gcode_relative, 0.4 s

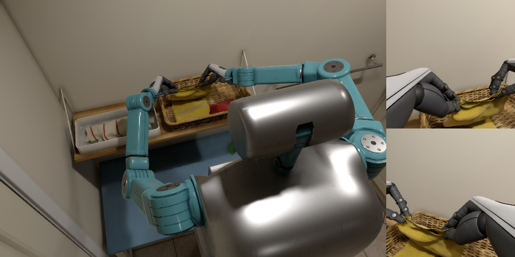R 607 1 549, 17 62 -77, 98 -1 21, 0, tips 12 44 124, 21 49 125, 3 54 127. L 607 118 550, 15 -72 -68, -98 0 -21, 0, tips 15 -40 125, 22 -52 126, 3 -45 123. Base. Camera -242 246 1386, 60 -14 -79, -27 -96 -3

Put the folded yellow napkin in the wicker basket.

T1 G91 G1 X-18.4 Y0.4 Z-10.0 A0.1 B3.3 C0.1 S0.0
T2 G91 G1 X-18.3 Y-0.1 Z-10.0 A0.0 B3.4 C0.0 S0.2
